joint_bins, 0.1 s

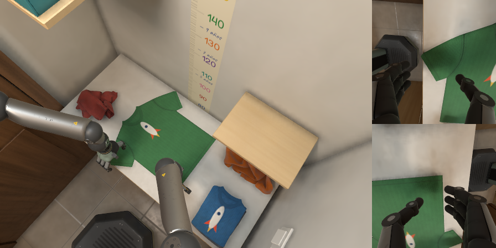R joints 88 8 -129 70 -52 11 -24, 576 -87 90, -1 1 -100, -100 -1 1, 43, tips 0 -31 145, 23 30 146, 0 30 146, -23 30 146. L joints 85 32 -121 94 -57 -6 -29, 494 193 89, -2 -1 -100, 100 0 -2, 94, tips 0 55 145, 23 -57 147, 0 -57 147, -23 -57 147. Torso joints 865. Base. Camera 495 -212 1176, 28 21 -94, 62 -79 1

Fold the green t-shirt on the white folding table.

126 127 128 126 129 128 127 79 128 128 128 128 128 128 128 128 128 128 128 128 126 127 128 126 129 128 127 165 128 127 128 128 129 128 128 129 128 128 129 128 128 128 128 128
